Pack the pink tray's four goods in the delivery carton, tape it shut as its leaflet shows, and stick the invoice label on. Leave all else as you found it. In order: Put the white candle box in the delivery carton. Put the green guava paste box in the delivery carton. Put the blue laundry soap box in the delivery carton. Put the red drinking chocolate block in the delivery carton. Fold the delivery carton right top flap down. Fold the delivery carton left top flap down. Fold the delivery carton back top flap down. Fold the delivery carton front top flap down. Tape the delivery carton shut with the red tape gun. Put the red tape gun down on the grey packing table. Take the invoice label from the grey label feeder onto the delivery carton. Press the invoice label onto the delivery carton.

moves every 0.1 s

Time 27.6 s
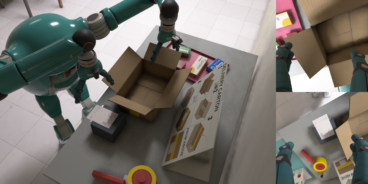C551 R461685401500600500578500563126t500425646i512574647m488574647e394642370 L532700466500600499423500437126t500575645i512426647m488426647e523665537

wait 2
R500501500 L500501500
Re500497499 Le499496501
Re499495499 Le499492502
Re499493499 Le498490503
Re499493499 Le498490503
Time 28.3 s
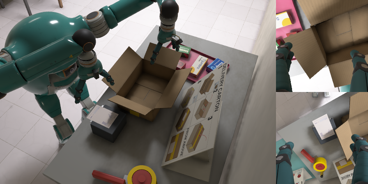C551 R461685401500600500578500563126t500425646i512574647m488574647e394640370 L532700466500600500423500437126t500575645i512426647m488426647e522662538

Re499492499 Le498488503
Re499491498 Le498486503
R500501500e499490498 L500501500e498485503
Re499488499 Le498483503
Re499487499 Le498481503
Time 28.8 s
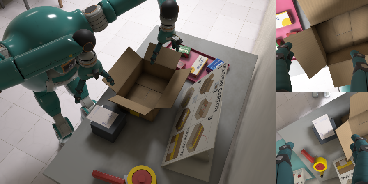C551 R461685401500600500578500563126t500425646i512574647m488574647e393635369 L532700466500600500423500437126t500575645i512426647m488426647e521654540

R501501500e499486499 Le498480502
Re499486500 Le498479502
R500501500e499487500 L500501500e498479501
Re499487500 Le499479501
Re499485502 Le499478500
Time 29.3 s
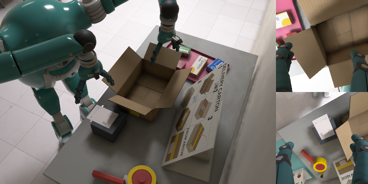C551 R461685401500600500578500563126t500425646i512574647m488574647e393627369 L532700466500600500423500437126t500575645i512426647m488426647e520643541

Re499484503 Le499477499
Re499484504 Le499476498
Re499483505 Le498474497
R500501500501500500500e499484506 L500500500e498476497
R500501500e499487507 Le499479496
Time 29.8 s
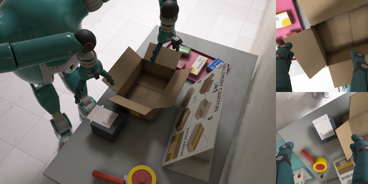C551 R461686401500600500577500563126t500425646i512574647m488574647e392618372 L532700466500600500422500437126t500575645i512426647m488426647e519630539

R501499500e498485509 Le498478496
Re498484511 L500499500e497478495
Re498489510 L500500501e497483495
R499501500e498492508 L500499500e497488497
R500498500e497492508 Le497490498
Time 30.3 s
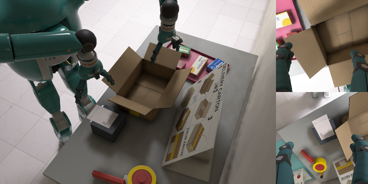C551 R461685401500600501577500563126t500425646i512574647m488574647e391611377 L532700466500600500422500437126t500575645i512426647m488426647e518620537

R500499500e498495506 L500499500
Re498495505
R499499500 L500499501
L500498500
R500498500
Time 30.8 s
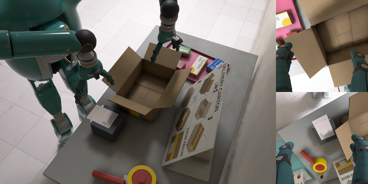C551 R461685401499600501577500563126t500425646i512574647m488574647e391610379 L532700466500600500422500437126t500575645i512426647m488426647e517618536

hold
hold
hold
R500499500
B501505499
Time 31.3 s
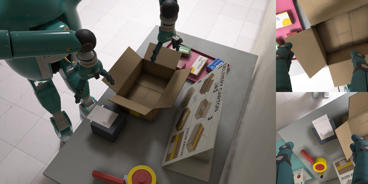C551 R461685401500600501577500563126t500425646i512574647m488574647e391610379 L532700466500600500422500437126t500575645i512426647m488426647e517618536

B503513498
B505520498
B507526497
B508530497
B508531496
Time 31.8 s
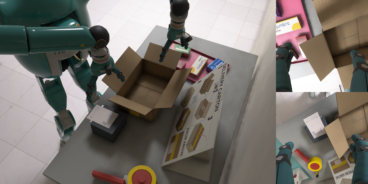C551 R472685406500600501578500563126t500425646i512574647m488574647e400610384 L544700470500600500422500438126t500575645i512426647m488426647e528618540

B508531496
B508530496
B507526497
B505520498
B503512499
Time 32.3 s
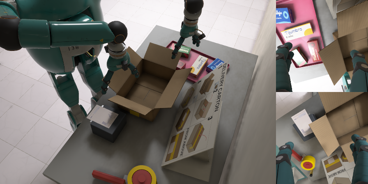C551 R485685411499600501579500562126t500425646i512574647m488574647e413610390 L558700474500600499421500439126t500575645i512426647m488426647e543618545

B501505499
hold
hold
hold
hold
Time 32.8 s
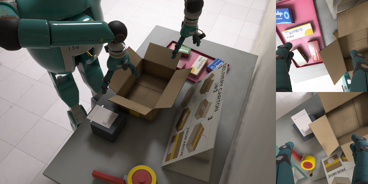C551 R485685411500600501579500561126t500425646i512574647m488574647e414610391 L557700474500600500421500439126t500575645i512426647m488426647e544618545

R495508483500487500500t500503500i500497500m500497500 L507499505500481500500t500497500i500503500m500503500
R490515466500474500500t500512500i500489500m500489500 L512498511500462500500t500488500i500512500m500512500
R487518459500469500500i500488500m500488500 L514498512500455500500t500488500i500512500m500512500
R488517460500468499500t500510500i500489500m500489500e483515487 L514498512500456500500t500489500i500511500m500511500
R489517462499470499500t500507499i500490499m500490499 L514498512500457500500t500493500i500511500m500511500
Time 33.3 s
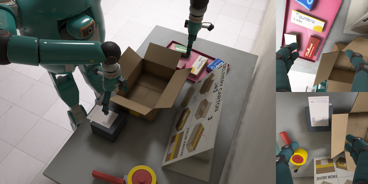C551 R479693393500600501541499591106t500438646i512560647m488560647e407617384 L564699480500600499479499402105t500562646i512439647m488439647e543618549

R490515466499473500500t500506500i500489500m500489500 L514498513500457500500t500494500i500511500m500511500
R494509479500483500500t500506500i500489500m500489500 L515499513501456500500t500495500i500511500m500511500
Rt500506500i500488500m500488500 L515498512501455500500t500494500i500511500m500511500e498497504
R500500500t500507500i500496500m500496500 L514498512500456500500t500493500i500510500m500510500e498496503
Rt500508500i500496500m500495500 L514499512500457500500t500492500i500504500m500504500
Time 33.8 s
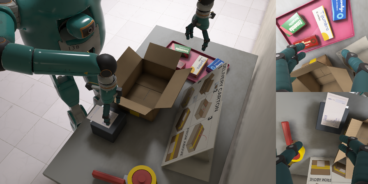C551 R477696386500600501521499598083t500447646i512547647m488547647e403622382 L572698487500600500558500419080t500553646i512455647m488455647e542617552

Rt500509500i500497500m500497500 L514509509500462500500t500491500i500504500m500504500
Rt500499500i500498500m500498500 L513519505500469500500t500491500
Rt500509500i500489499m500489499 L512532501500482500500t500496500i500507500m500507500
Rt500502500i500498500m500498500 L512542498t500501500i500501500m500501500
Rt500504500 L511548495t500502500i500501500m500501500
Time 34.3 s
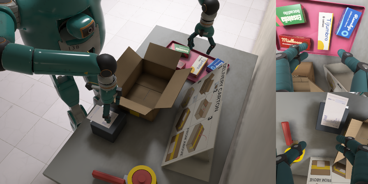C551 R477696386500600500522500598068t500455646i512540646m488540646e403622382 L579714488500600500584500446069t500546646i512460647m488460647e545622548

Rt500501499 L509546495t500498500i500498500m500498500
L505528497
Rm500501500 L502509499500500499500
hold
hold
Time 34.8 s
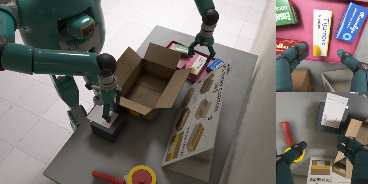C551 R477696386500600500522500598069t500456645i512542647m488542647e403621382 L581724487500600500584500446068t500543646i512458647m488458647e547627543

L500500500
hold
L500510501t500498500i500502500m500502500e501501495
L500528503500501500500t500494499i500505499m500505499
L500536504t500499500i500501500m500501500
L500531502500501500500i500499500m500499500
